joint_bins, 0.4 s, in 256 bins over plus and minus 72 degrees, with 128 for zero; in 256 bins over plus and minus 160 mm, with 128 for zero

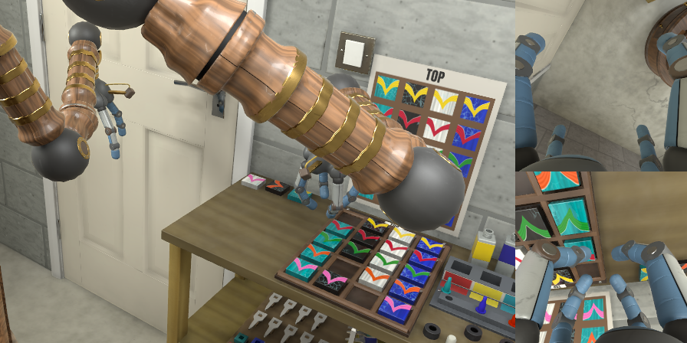R joints 55 59 -96 103 51 -83 5, 689 -232 878, 20 4 -98, 69 70 16, 48, tips 0 -34 179, 34 0 179, 0 34 179, -34 0 179. L joints -40 24 79 113 -26 -116 41, 519 434 854, 0 0 -100, 0 -100 0, 195, tips 0 110 179, 110 0 179, 0 -110 179, -110 0 179. Torso joints 422. Base. Camera -280 -710 1461, 73 52 -44, 61 -78 10

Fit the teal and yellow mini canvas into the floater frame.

107 115 141 115 108 131 175 63 128 128 128 128 128 128 128 128 128 128 128 128 128 128 128 128 128 128 128 255 128 128 128 128 128 128 128 128 128 128 128 128 129 128 128 128
